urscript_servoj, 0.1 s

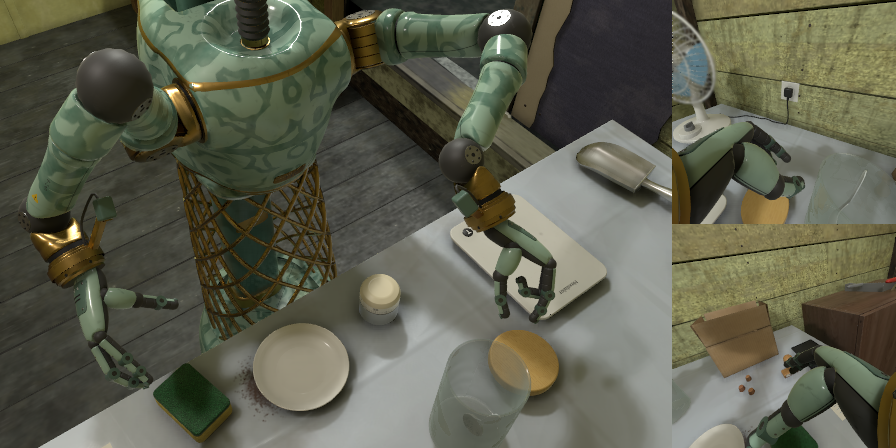R joints 145 8 -68 142 -74 82 97, 326 -309 858, 54 61 -58, 71 -70 -9, 81, tips 13 -10 103, 18 89 104, 3 90 105. L joints 115 28 63 99 51 60 -28, 547 77 863, 51 -51 -69, -68 -73 3, 13, tips 13 -20 105, 13 -56 106, 5 -36 62. Torso joints 515. Camera 739 -344 1505, -52 37 -77, 57 82 1
servoj([2.5264, 0.1355, -1.1889, 2.4838, -1.2884, 1.4399, 1.6864]) # right
rq_move(0) # right
set_thumb([0.013, -0.010, 0.103]) # right
set_index([0.018, 0.089, 0.104]) # right
set_middle([0.003, 0.090, 0.105]) # right
servoj([2.0043, 0.4857, 1.1041, 1.7231, 0.8850, 1.0478, -0.4830]) # left
rq_move(213) # left
set_thumb([0.013, -0.020, 0.105]) # left
set_index([0.013, -0.056, 0.106]) # left
set_middle([0.005, -0.036, 0.062]) # left
set_torso([0.515])

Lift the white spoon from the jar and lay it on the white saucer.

servoj([2.5266, 0.1365, -1.1893, 2.4832, -1.2895, 1.4405, 1.6864]) # right
servoj([1.9936, 0.3613, 1.1244, 1.6331, 0.9488, 1.1102, -0.4573]) # left
rq_move(236) # left
set_thumb([0.013, -0.024, 0.105]) # left
set_index([0.013, -0.051, 0.106]) # left
set_middle([0.005, -0.037, 0.062]) # left
